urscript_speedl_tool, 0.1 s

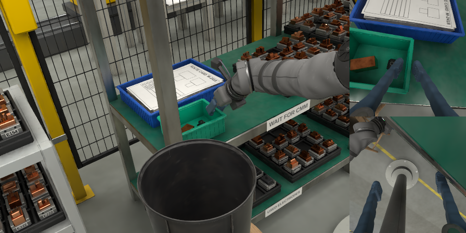R 309 182 932, 0 100 0, 14 0 99, 124. L 53 593 948, -34 71 61, 88 0 48, 22. Camera 1207, -7 54 84, 99 13 0

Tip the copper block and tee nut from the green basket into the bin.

speedl(in_tool([0.000, 0.000, 0.000, 0.00, 0.00, 0.00]), a=5) # right
rq_move(0) # right
speedl(in_tool([-0.019, -0.002, 0.058, 0.00, 0.00, 0.00]), a=5) # left
rq_move(210) # left
